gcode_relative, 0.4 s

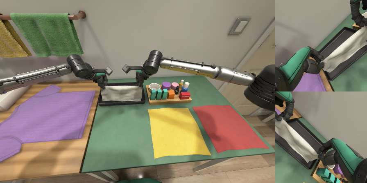R 583 -65 907, -1 0 -100, 98 18 -1, 0, tips 15 45 122, 23 56 125, 5 54 123, -11 43 56, -22 42 51. L 588 143 897, 0 1 -100, -99 17 0, 0, tips 17 -46 121, 24 -58 125, 5 -55 124, -10 -43 56, -22 -42 51. Base. Head -5 36. Camera 150 -8 1281, 71 -7 -70, -9 -100 1

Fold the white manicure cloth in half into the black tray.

T1 G91 G1 X4.2 Y-0.3 Z-4.3
T2 G91 G1 X3.7 Y0.8 Z-3.3
